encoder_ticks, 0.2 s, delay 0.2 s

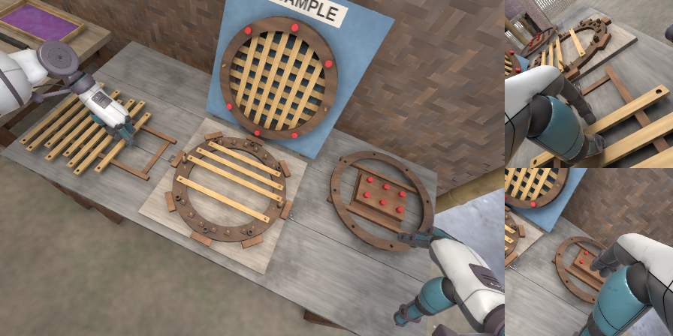R joints 138 85 -69 133 86 -89 48, 554 -359 277, 0 0 -100, 100 0 0, 119, tips 21 -14 152, 30 130 154, 6 130 155. L joints 132 70 -104 90 134 -72 -82, 695 402 27, 0 -8 -100, 4 100 -8, 5, tips 29 -40 154, 30 -81 155, 7 -50 80. Torso joints 280. Base. Camera 386 -57 729, 48 7 -87, 37 -92 13
3619,3011,1263,3561,3022,1040,2595,119,21,-14,152,30,130,154,6,130,155,3555,2842,865,3071,3571,1227,1110,5,29,-40,154,30,-81,155,7,-50,80,280,0,0,2048

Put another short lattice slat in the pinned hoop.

3619,3011,1263,3561,3022,1040,2595,119,21,-14,152,30,130,154,6,130,155,3555,2842,865,3071,3571,1227,1110,0,29,-46,154,30,-75,155,7,-50,81,280,0,0,2048
